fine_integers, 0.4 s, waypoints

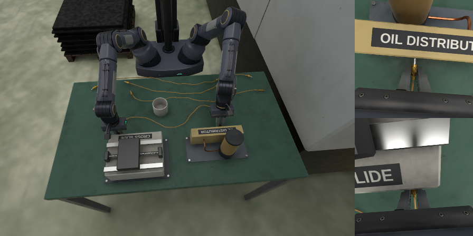R 634 -292 903, 0 1 -100, 0 -100 -1, 12. L 632 229 906, 34 0 -94, 0 -100 0, 12. Base. Camera 1095 -37 1785, -51 5 -86, 9 100 0
63427,-29217,90272,-31354,29,-17,1195,63174,22856,90584,-30926,50,-5460,1194,0,0,0

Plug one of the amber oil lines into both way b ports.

64538,-29228,90309,-31345,27,-336,10,64247,22862,90568,-30928,133,-5719,0,2,2,1
